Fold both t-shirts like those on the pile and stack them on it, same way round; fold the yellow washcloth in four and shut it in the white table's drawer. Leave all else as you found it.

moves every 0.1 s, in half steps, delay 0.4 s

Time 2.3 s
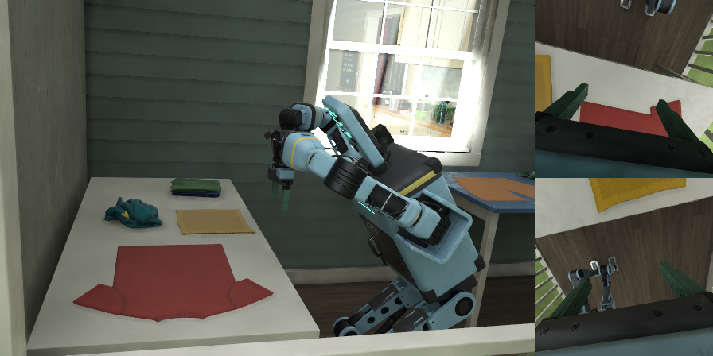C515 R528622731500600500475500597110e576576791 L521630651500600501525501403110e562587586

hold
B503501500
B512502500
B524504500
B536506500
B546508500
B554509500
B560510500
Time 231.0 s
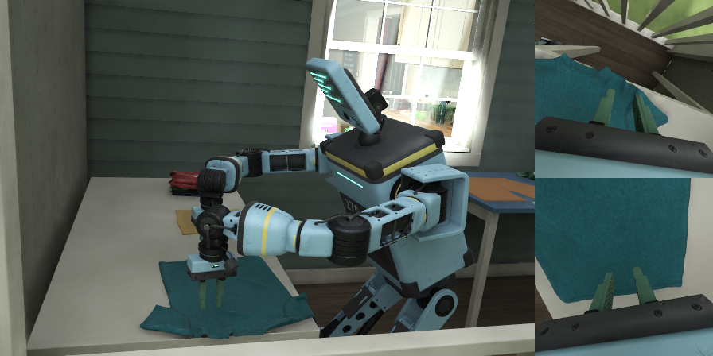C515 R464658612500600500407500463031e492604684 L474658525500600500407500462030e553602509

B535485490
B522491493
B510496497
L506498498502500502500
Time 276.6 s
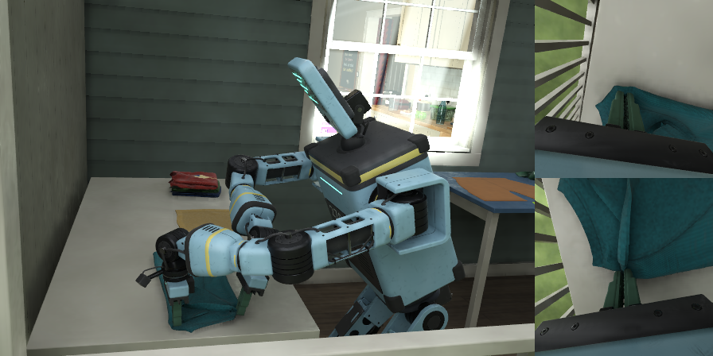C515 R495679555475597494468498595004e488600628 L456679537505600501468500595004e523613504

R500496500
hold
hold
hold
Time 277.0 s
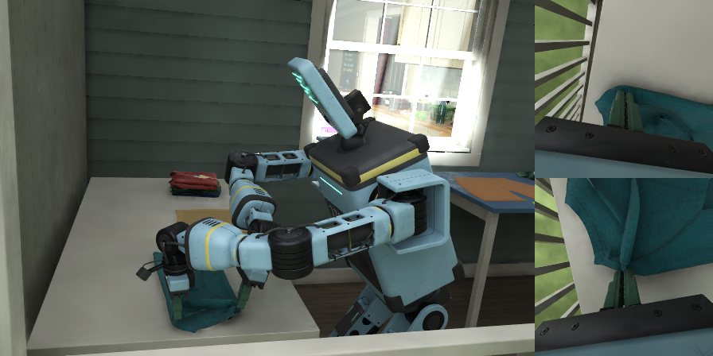C515 R495674555475597493468498595004e488597628 L456675537505600501468500595002e523610503

hold
L500512502
L502522502500500500512
L506518496502500500500
L505506490504500502525
L505500486506500502500
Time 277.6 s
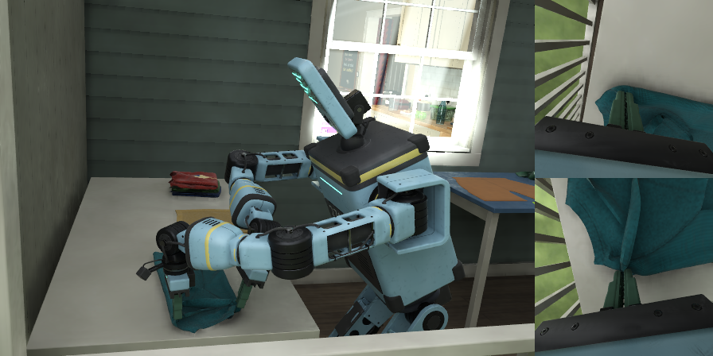C515 R495674555475597493468498595004e488596629 L456675537505600501468500595002e523610503

L505500486506500502514
L505500486506498502500
L505502488506500502500
L504506492
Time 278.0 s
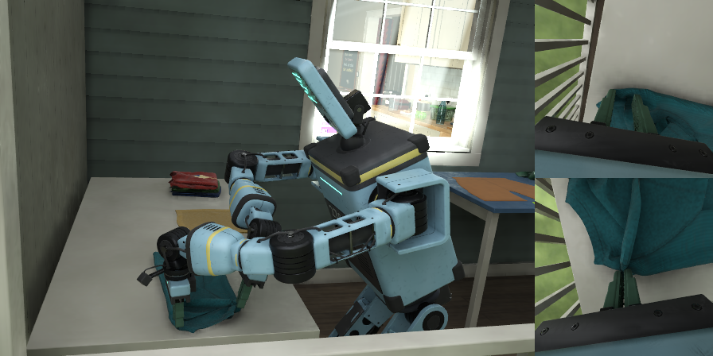C515 R495674555475597493468498595004e488596628 L457678536504600503468498595028e524611502

L500512498
L498514502
L500514500500500500495
L500510502
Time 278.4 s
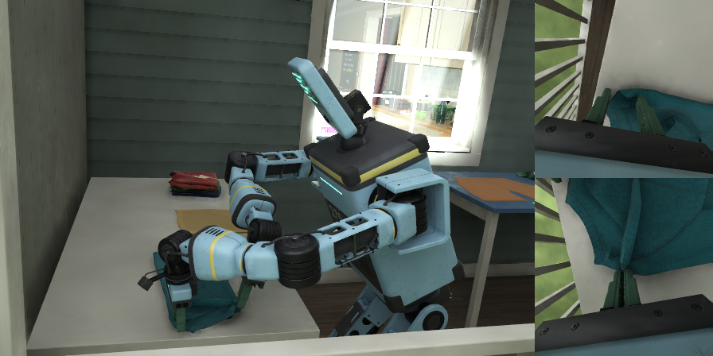C515 R495674555475597493468498595004e488596629 L458678533503600508468494595042e526612498

L500508504500498498493
L500508504
L500508504498500498493
L498508506
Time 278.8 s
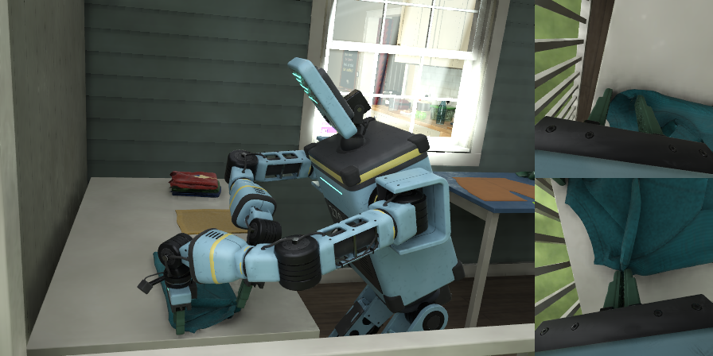C515 R495674555475597493468498595004e488596629 L458680533503600508469493595037e527613498

L498510504498500500494
L498510506500500500500
L500510504500500498495
L498510506
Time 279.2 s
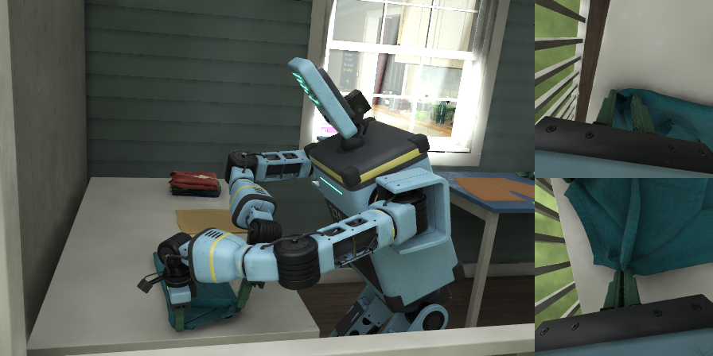C515 R495674555475597493468498595004e488596628 L457680535503600508468493595024e526613499

L498510506498500500495
L498510508
L500510506500500498497
L498510506500500498500
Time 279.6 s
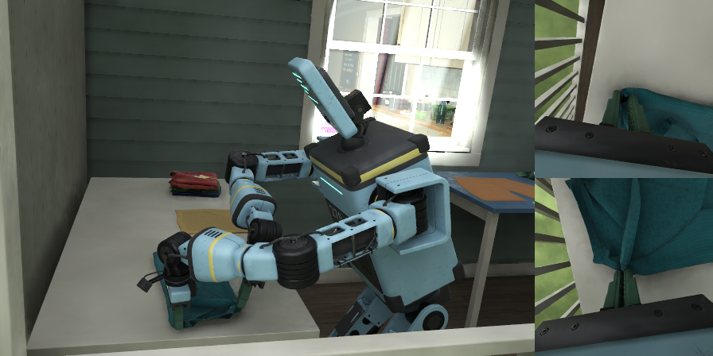C515 R495674555475597493468498595004e488596628 L457679536503600508468493594014e525613500

L498510506
hold
hold
hold
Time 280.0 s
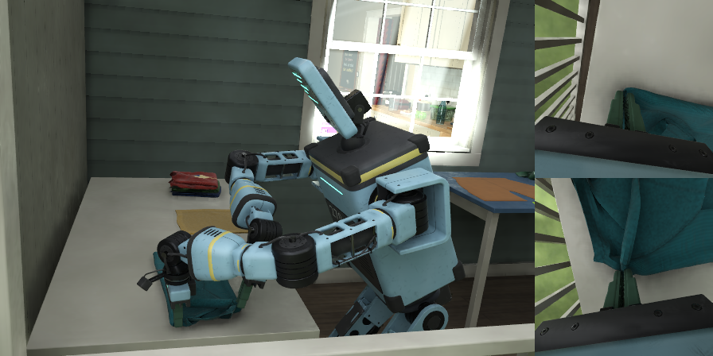C515 R495674555475597493468498595004e488596628 L457679537503600508468493594005e525613501

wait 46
L500508502
L500498502496500498500
L500486502492500498500
L500478500492500498500
L500474500492500496500
L500482500
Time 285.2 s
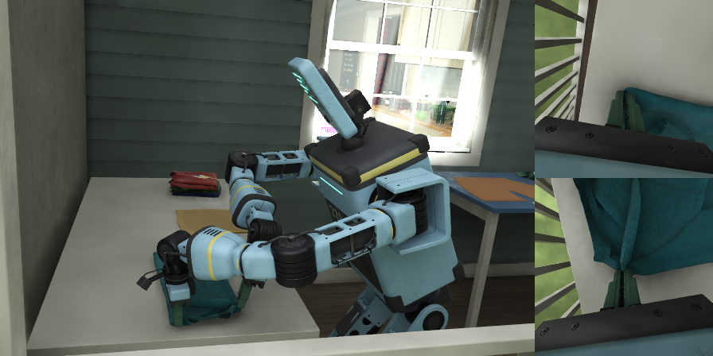C515 R495674555475597493468498595004e488596628 L456679537503600508468494594005e524613501

hold
hold
hold
hold
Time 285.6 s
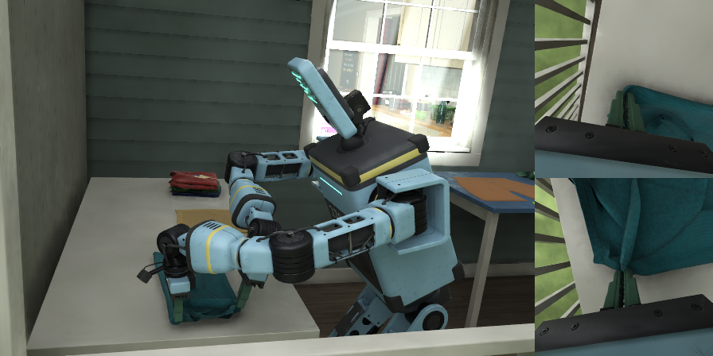C515 R495674555475597494468498595004e488596629 L456675538505600502468499595004e523611503

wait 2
R500488502492500498500 L498486504494500498500
R498476506486498495500 L498472508490502499500
R496470508486498495500 L497466512488502499500
R496470506488498495500 L497470512488500497500e485474521
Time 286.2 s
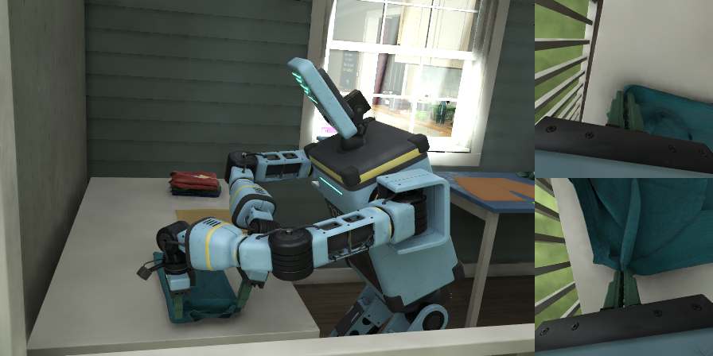C515 R495674555475597493468498595004e488596629 L456674538505600501468500595004e523610503

R498470506488498497500 L497470510486500497500
R496470508486498495500 L495470512486500497500
R497472512484498495500 L493472516484500497500
R495474514484498495500e487492551 L493474520482500495500
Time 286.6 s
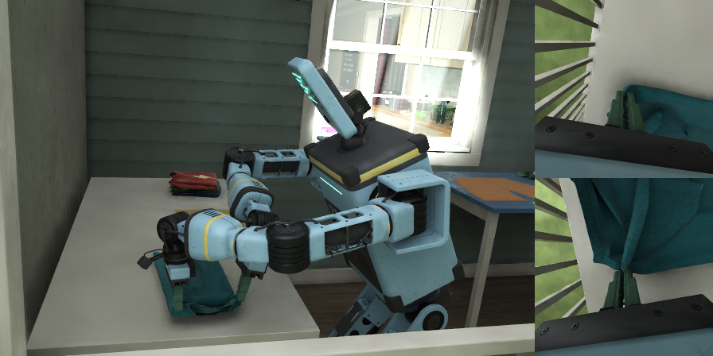C515 R494669556478596485467507594004e485595634 L456669540506600494469507595004e521608505

R495476514482498493500e489494551 L493476522480502495500
R495478514480498493500 L491476525478502495500
R495480516480496493500 L491478525478500495500
R493478514482496493500 L491478523480500497500
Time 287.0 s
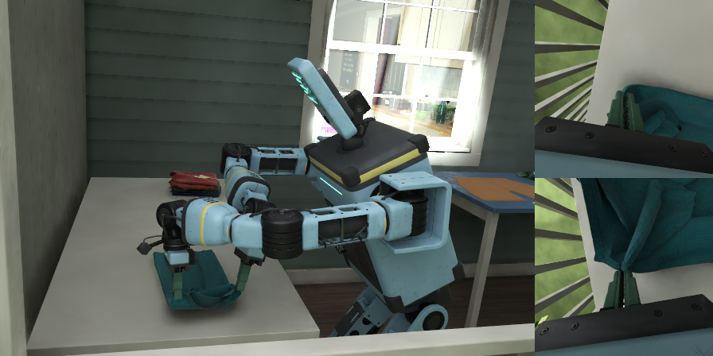C515 R494663558482595474466519592004e482593643 L455663542509598483469519593004e517603512

R497486510488498497500 L495486514488500499500
hold
hold
R500500498
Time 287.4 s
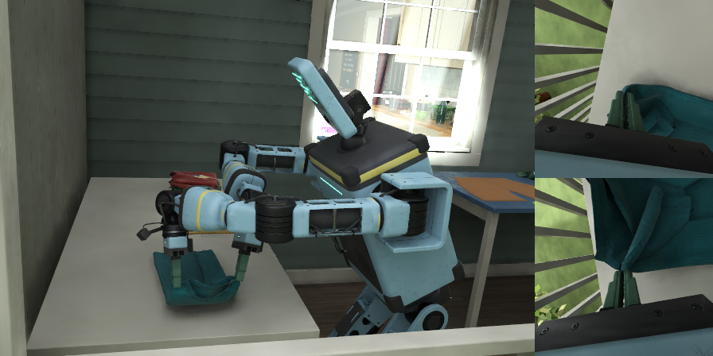C515 R493658561487591460466534588004e480593655 L453658547512594468470534589004e513599524

hold
hold
hold
hold
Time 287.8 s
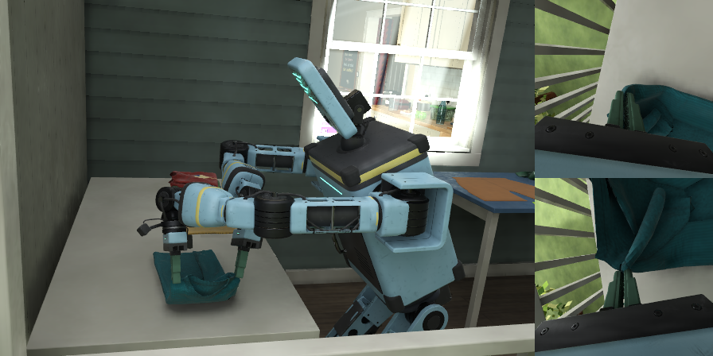C515 R493657562488589457465537586004e480594659 L453657548512593465470538588004e512598529

B500497500
B500493500
B501488500
B501483499
B502478499
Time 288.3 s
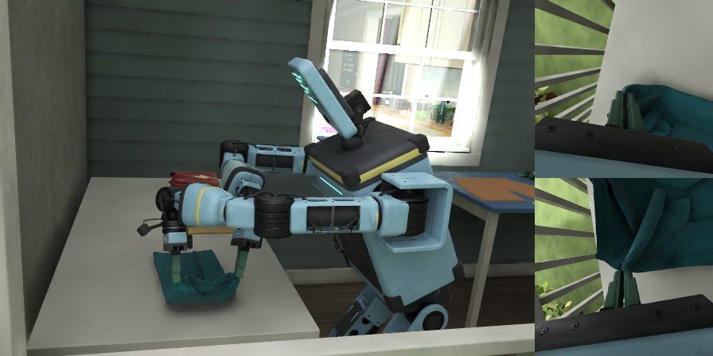C515 R492657562488589457465537586004e480594659 L453657549512593465470537588004e512598528

B502474499
B502470499
B502468499
B502466499
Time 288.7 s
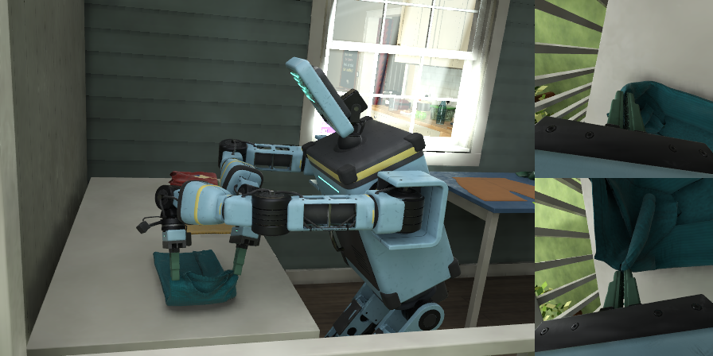C515 R491657568488589457466537586004e478594664 L451657554512593465470537588004e511598533

B503464499
B503463499
B503463499
B502463499
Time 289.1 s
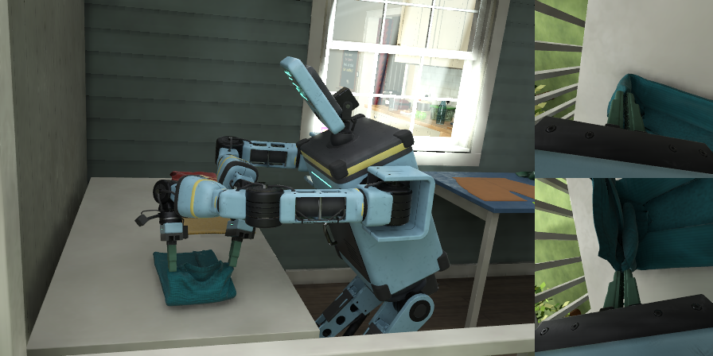C515 R486657580488589457466537586004e474594676 L447657567512593465471537588004e507598545

B502464499
B502466499
B502468499
B502470499
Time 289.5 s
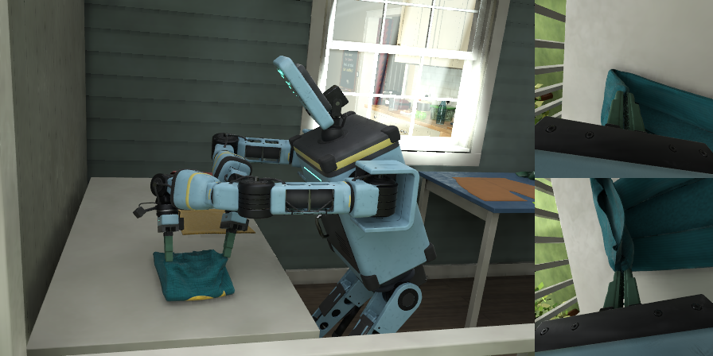C515 R481657596487589457466537587004e469594691 L441657583512593464471537588004e501598560

B502474499
B502478499
B501483499
B501487500
